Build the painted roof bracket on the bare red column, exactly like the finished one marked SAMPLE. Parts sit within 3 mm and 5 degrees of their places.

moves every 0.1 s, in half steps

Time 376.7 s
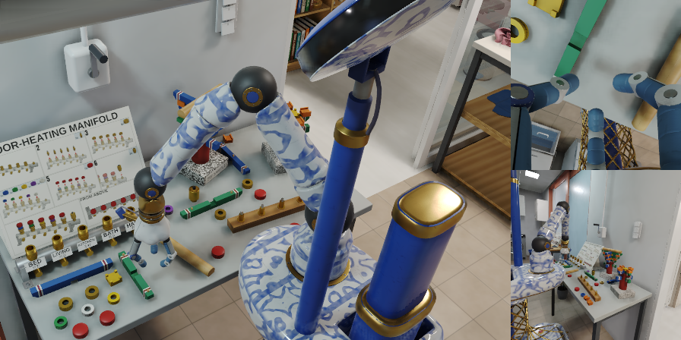C540 R461785496501600500582500558040t500472647i524514647m476514646e515660507

R472532460e462522460
R484524477e476514471
R489518486500500500500e482510482
R494512493e489506490
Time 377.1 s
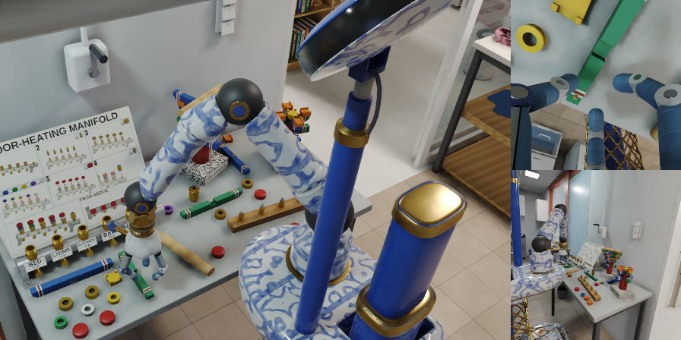C540 R457790491501600500582499558040t500472647i524514647m476514646e509664500

hold
hold
hold
R498512499
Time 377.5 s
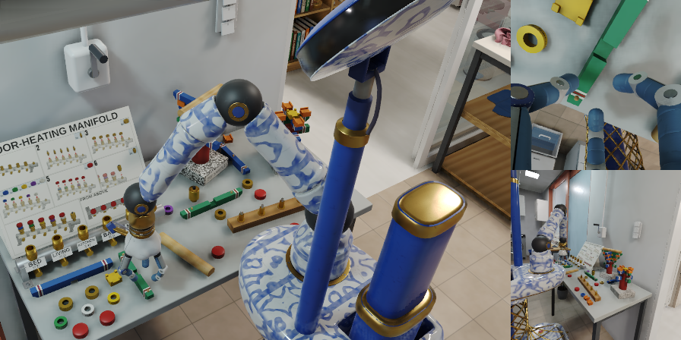C540 R457790491500600500582500558040t500472647i524514647m476514646e508664500

R495526497499498502500e485512484
R495534497
R498532499
R499526502
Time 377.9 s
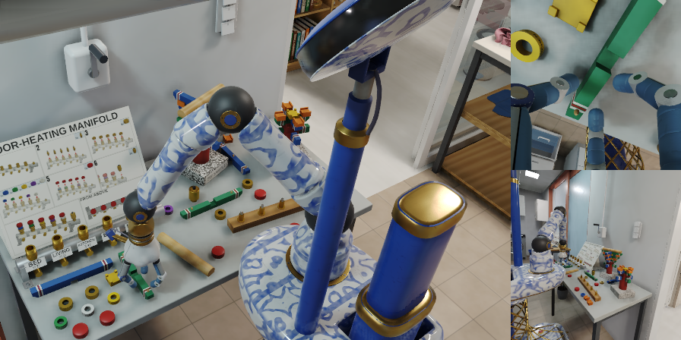C540 R456797491500600500581500558040t500472647i524514647m476514646e504668498

R500520500
R501512498
hold
R500502500
Rt500503500i498498500m502499500
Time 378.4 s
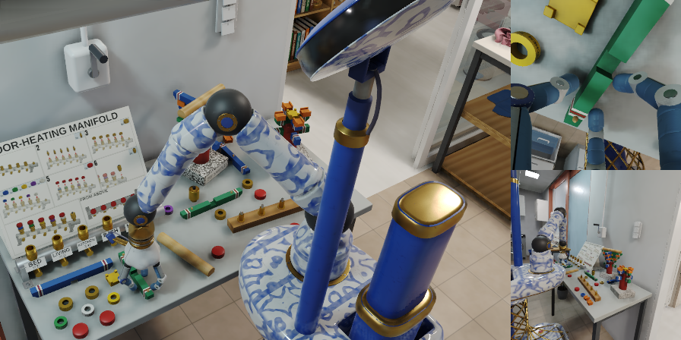C540 R456799490500600500581500558040t500472647i524514647m476514646e503669498

Rt500505500i496497500m504498500
Rt500505500
Rt500505500i496498500m504498500
Rt500505500i496498500m504498500
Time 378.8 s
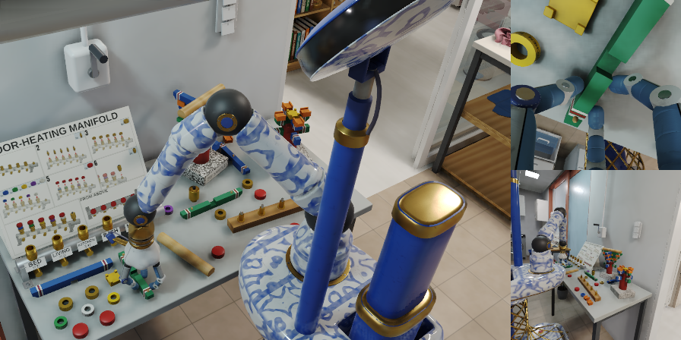C540 R456799491500600500581500558031t500478647i520512647m479512646e503669498

Rt500505500i496498500m503498500
Rt500501500i496497500m504498500
Ri500499500m504497500
hold
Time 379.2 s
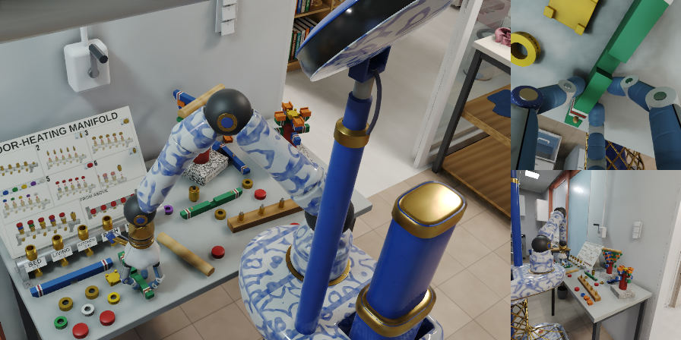C540 R456799491500600500581500558025t500479647i517511647m483511647e503669498

Rm504497500
Rt500502499i499499499m500499499
Rt500515494i483490491m515490491
Rt500527485i469482478m529482478
Rt500534477i462477466m537477466
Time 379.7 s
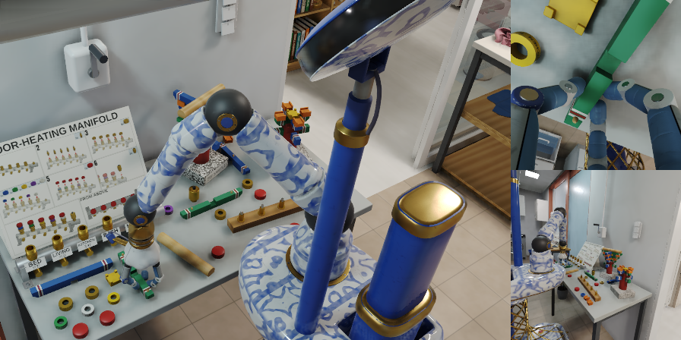C540 R456799491500600500581500559012t500480647i507509643m493509643e503669498

Rt500534477i474479475m527478474
Ri473479474m527479473
Rt500533479i474479474
R500496500
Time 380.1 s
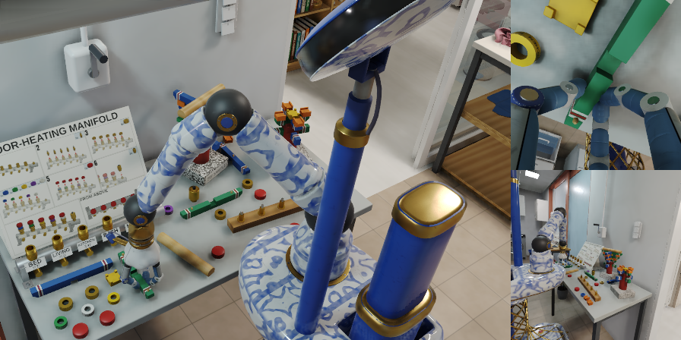C540 R456799490500600500581500558010t500482646i505509642m495509642e503669498

R500490500
R502482501
R502478501
R500472500
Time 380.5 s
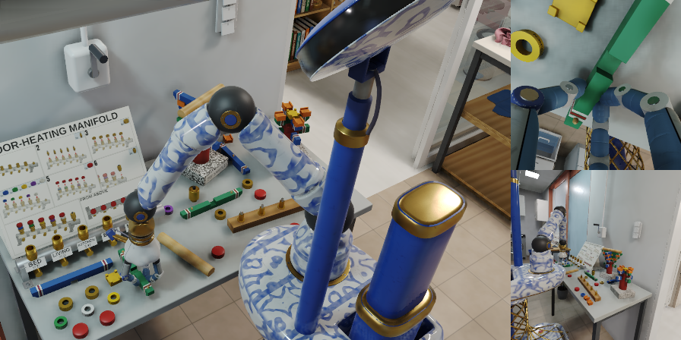C540 R456795491499600500581501558010t500482646i505509642m495509642e505667498

R500470500
R500472500
R500478500
R500488500
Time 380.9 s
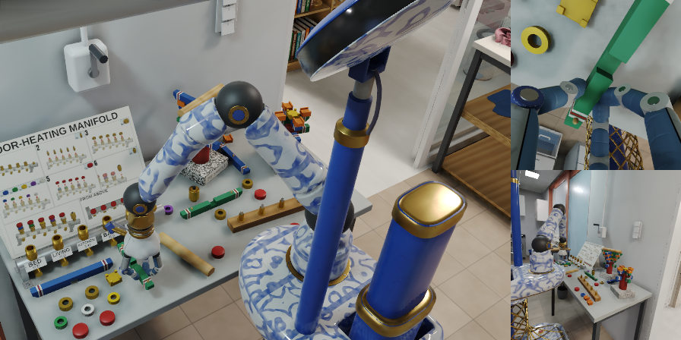C540 R456790490500600500581501558010t500482646i505509642m495509642e508664497

hold
hold
hold
R506490505
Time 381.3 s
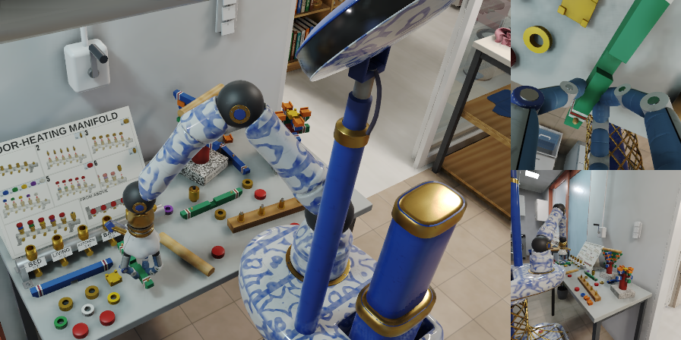C540 R456789490500600500581500558010t500482646i505509642m495509642e509664497

R516478512
R533468524500498500500
R549462537500494500500
R569458555503488499500
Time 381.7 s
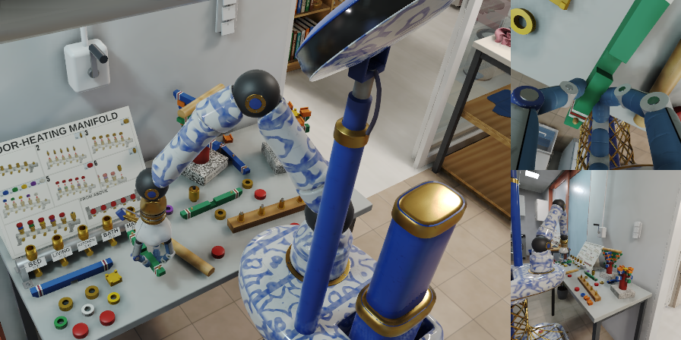C540 R465781497499600500579501561010t500482646i505509642m495509642e516658499

R584458566503484499500
R589460573501480498500
R589462578501478498500
R588464580501476498500
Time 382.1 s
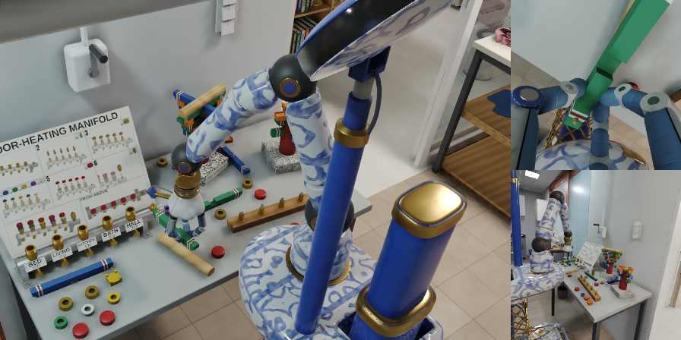C540 R483773512499600500570500572010t500482646i505509642m495509642e534649502

R589466582502474496500
R586468585502472496500
R583470586501472498500
R581470590501470498500
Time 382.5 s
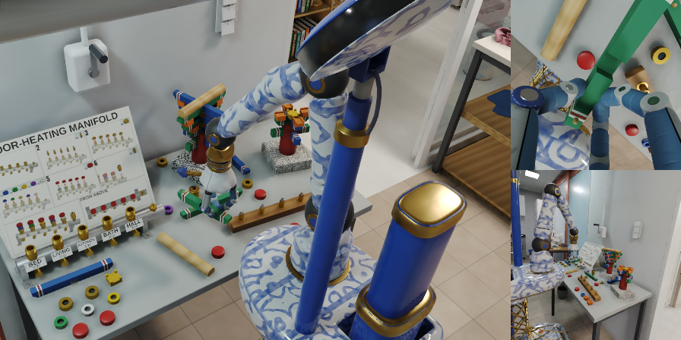C540 R499766527499600501556500583010t500482646i505509642m495509642e549644500

R579470591502468496500
R578472592502468496500
R576472596503468499500
R573472599503468499500
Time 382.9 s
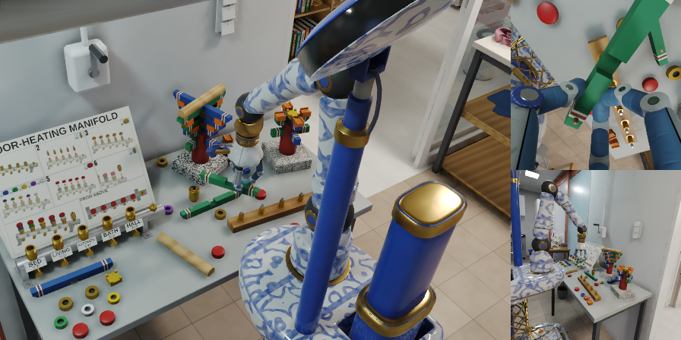C540 R516760546499600501536499593010t500482646i505509642m495509642e556643499

R570474600504468497500
R568476603504468497500
R567476605503468499500
R565478606503468499500
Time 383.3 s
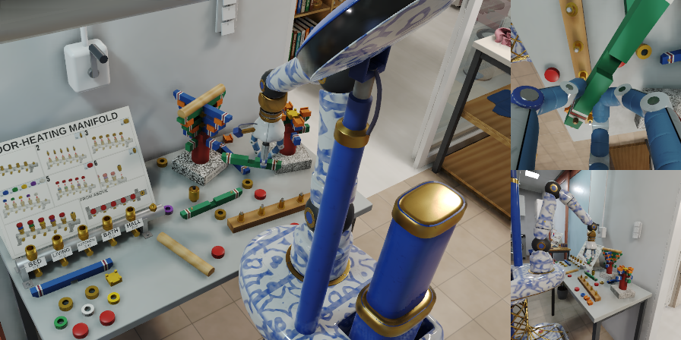C540 R533754570499600502510498599010t500482646i505509642m495509642e557644505

R562478607503468499500
R559480610503470499500
R558480612504472500500
R555482613504474500500
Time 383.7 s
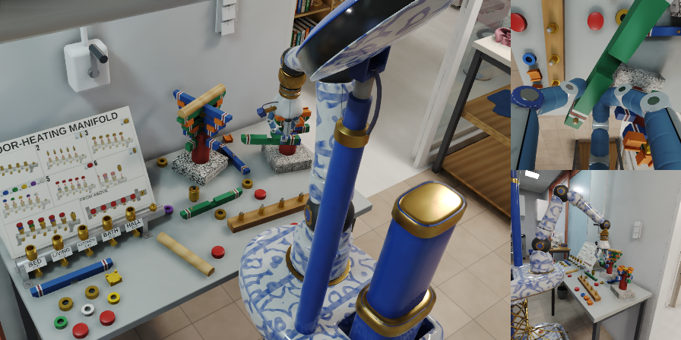C540 R546749593499600503489497599010t500482646i505509642m495509642e557647517

R552482613503474499500
R549486616503476499500e516538583
R549488616504478500500
R546492613504480502500
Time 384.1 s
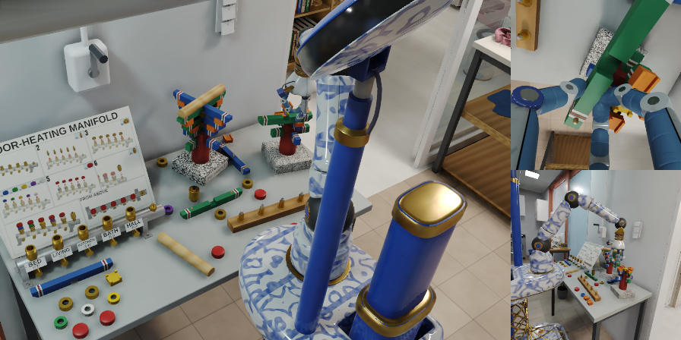C540 R556746616499600504472496596010t500482646i505509642m495509642e560655535

R538498607504482502500
R527506584503488499500
R517510557503494499500
R510510536
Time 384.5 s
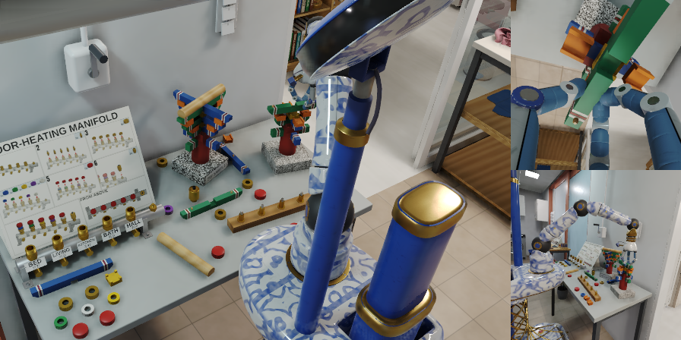C540 R562747632498600504464496593010t500482646i505509642m495509642e563667549

R507512523
R504508511
R501504503
hold
hold
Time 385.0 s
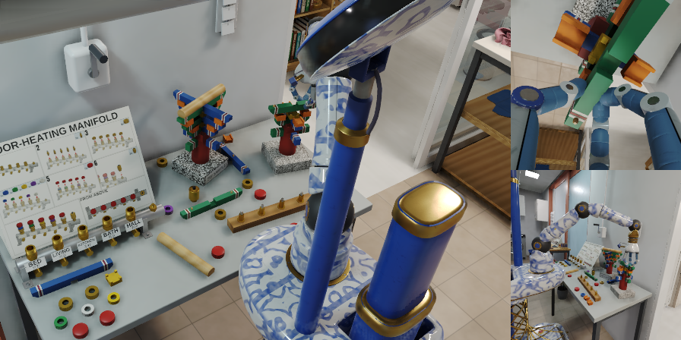C540 R563748634499600504464495593010t500482646i505509642m495509642e563669551

hold
R499504502502498501500
R501506503504498502500
R501508503
R499510502
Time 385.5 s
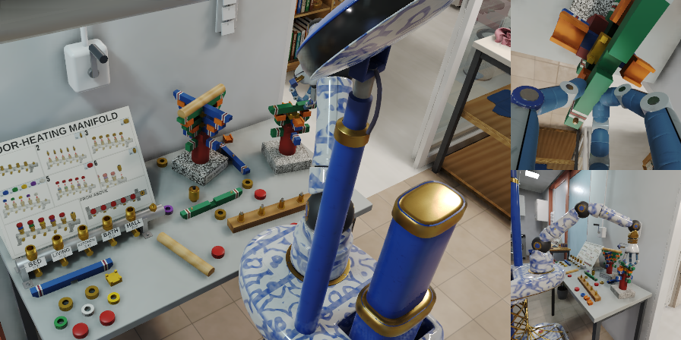C540 R563749635498600506463493593010t500482646i505509642m495509642e563669551

hold
R500506500
R501504498
hold
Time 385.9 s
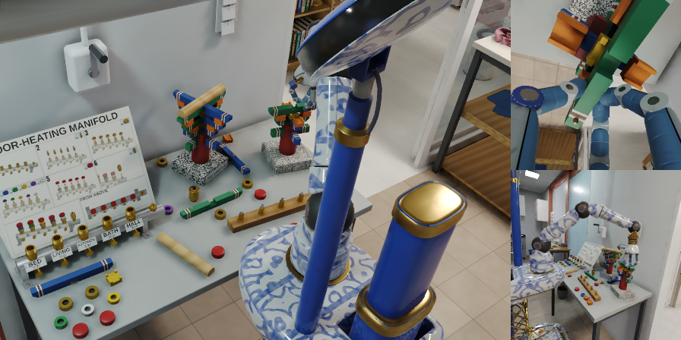C540 R563750635498600506463493593010t500482646i505509642m495509642e563669551

R502502496
hold
R500504500496500500500
R499506502492500498500
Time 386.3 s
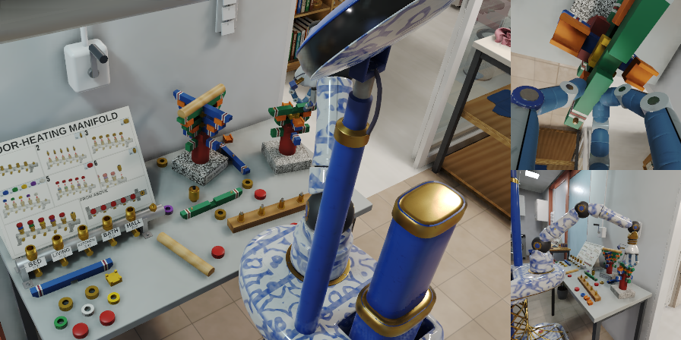C540 R563750634498600505464494593010t500482646i505509642m495509642e563669551

R498506504493502497500
R499504502493504497500
R499504502493502497500
R501506503493500497500
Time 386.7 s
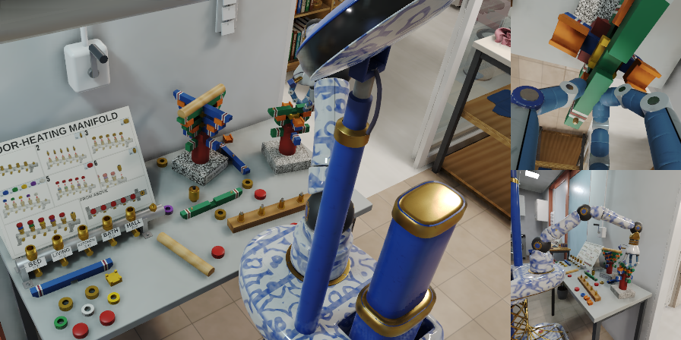C540 R563751635500600500465501594010t500482646i505509642m495509642e562673555

hold
hold
hold
R500502500t500518491i485488489m515488488
Rt500499500i499500500m501500500
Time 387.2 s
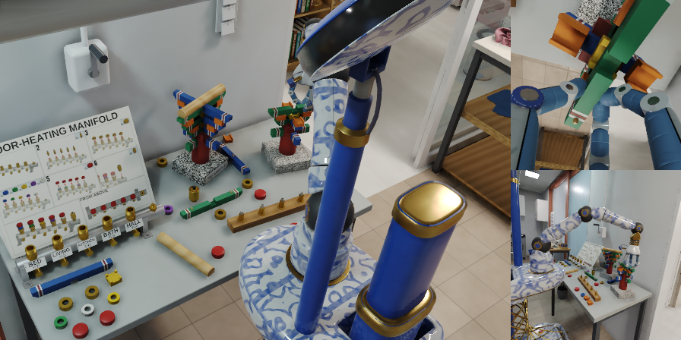C540 R563752635501600498465503594010t500482646i505509642m495509642e562675556

Ri501500500m499500500
Rt500499500i501501500m499501500
Rt500499499i501501499m499501499
Rt500498500i502501500m498501500
Rt500493500i510503502m490503502
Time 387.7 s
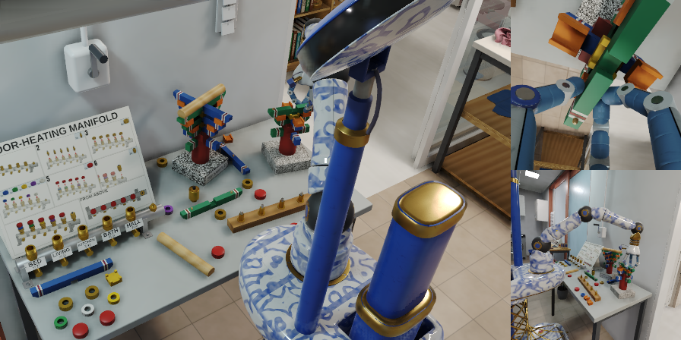C540 R563752635501600498465503594017t500478646i508511642m492511643e562675556

Rt500492500i512503503m488503503
Rt500496500i512502503m488502503
Ri508501502m492501502
Ri505500501m495500501
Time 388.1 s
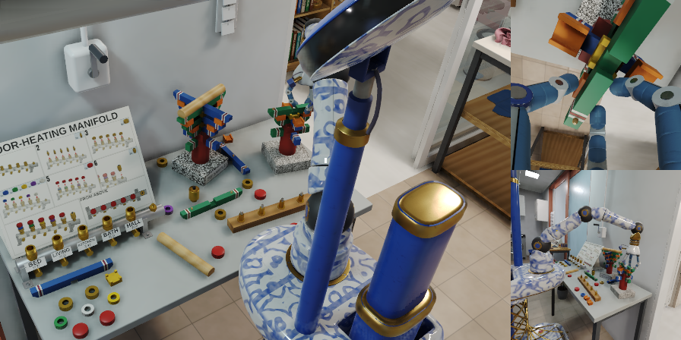C540 R563752635501600498465503594035t500472646i520514645m480514646e562675556

Ri503500501m497500501
Ri502500501
hold
Rm499500500
R500492500
R499478502
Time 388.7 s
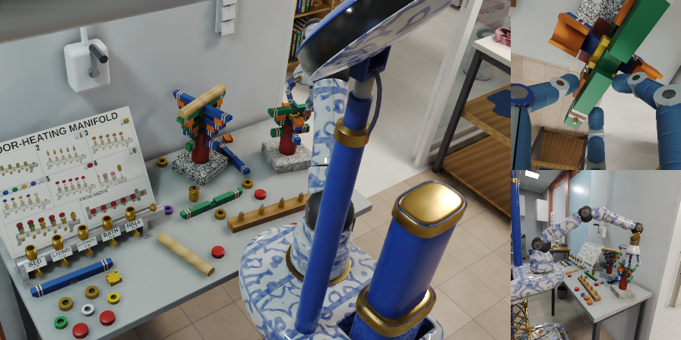C540 R563752635501600498465503594038t500473646i523514647m477514647e562674556

R500454500
R500428500
R500404496499502502500i501500500m499500500
R500388487499506502500
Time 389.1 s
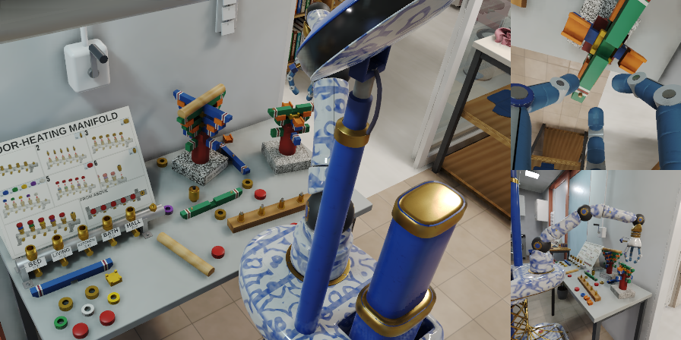C540 R562737635501600498465502594038t500473646i523514647m477514647e562673554

R495386469499514502500
R488394446498522504500
R477424427497528505500
R464460417497532507500
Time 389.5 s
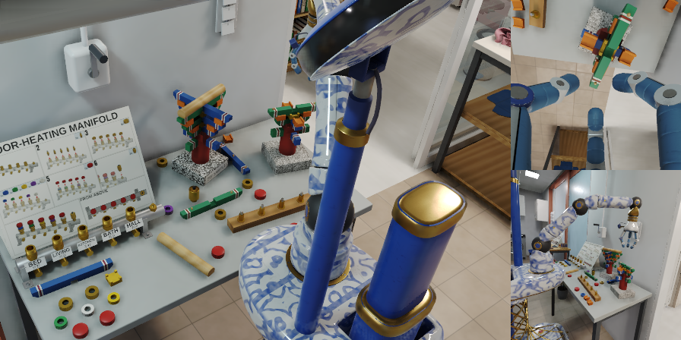C540 R560715625498600498480501598039t500473646i524514647m476514647e562663545

R449504421497536507500
R438544431498542508500
R430576447499546511500
R430592465499548511500
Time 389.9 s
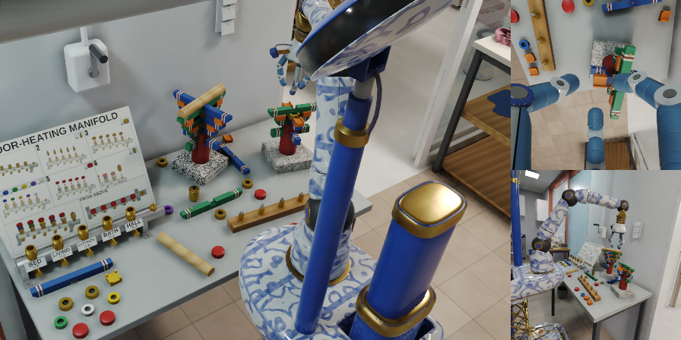C540 R547722610491600500509501600039t500473646i524514647m476514647e559652529

R433602482502548510500
R436606494502550510500
R439608502504550511500
R443612508506550510500
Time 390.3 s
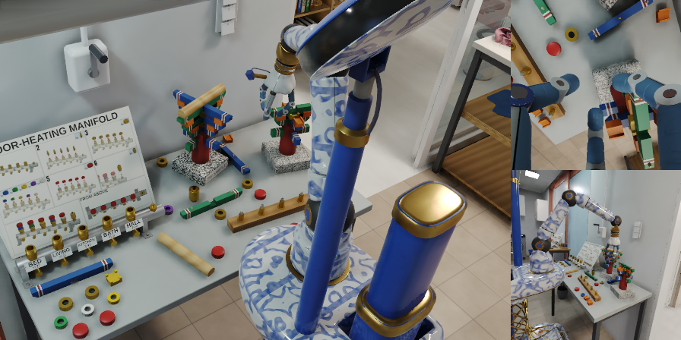C540 R533745609485599506544502590039t500473646i524514647m476513647e554653530

R451614510507546508500
R457618511506544507500
R464620511506540505500
R468620511508536506500
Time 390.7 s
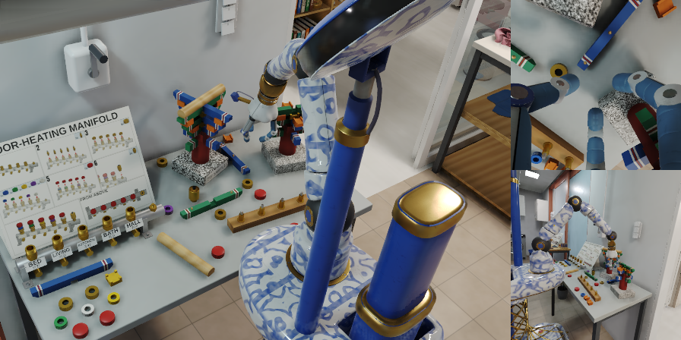C540 R524769611484598515570501571039t500473646i524514647m476513647e547659537

R479608508507528503500
R488588506505520503500
R494564504504512502500
R497542501
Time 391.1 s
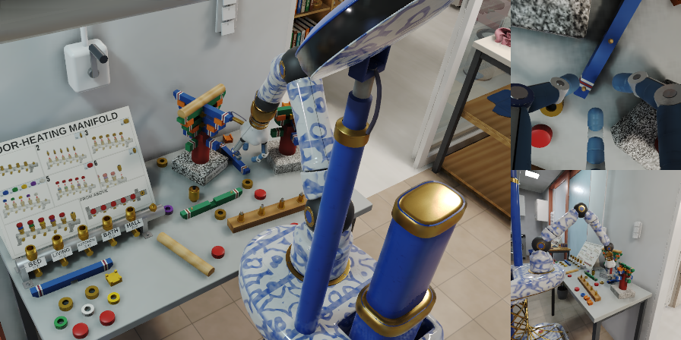C540 R521788612485597520581500559039t500473646i524514647m476514647e542667545

R500524500
R500510500502500501500
hold
hold
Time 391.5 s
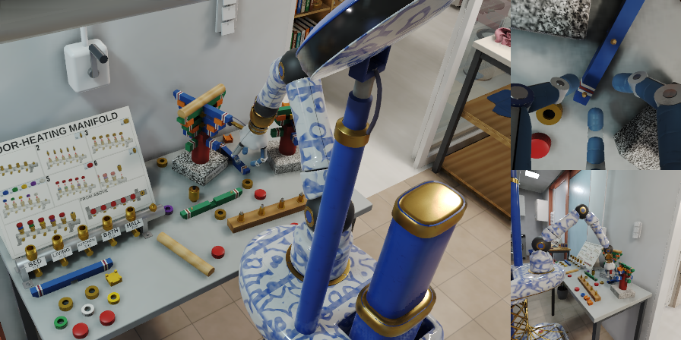C540 R521791612484597521581500558039t500473646i524514647m476514647e542669547

R502514501
R502526501500498500500
R500532500
R500532500
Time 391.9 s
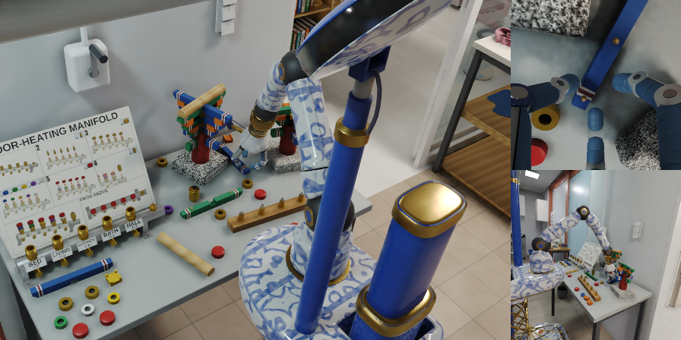C540 R521794612484597521581500559039t500473646i524514647m476514647e542671549

R500528500
R500522500
hold
R500504500
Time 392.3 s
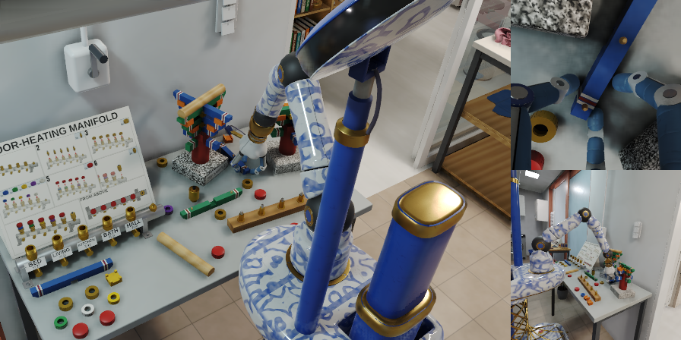C540 R521799612484597521581500559039t500473646i524514647m476513646e542674551

Rt500502500i497499500m502499500
Rt500504500i495498500m504498500
hold
Rt500504500i496497500m504498500
Rt500504500i496497500m504498500
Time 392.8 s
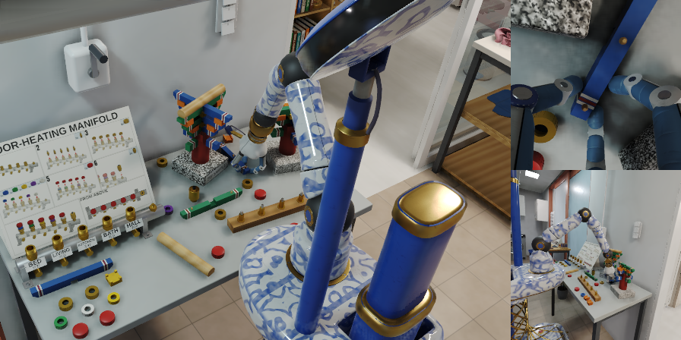C540 R521799612484596521581500559030t500477646i520512647m480511646e543674551

Rt500504500i496497500m504498500
Rt500502500i495497500m504498500
Rt500499500i499500500m504497500
Rm504497500
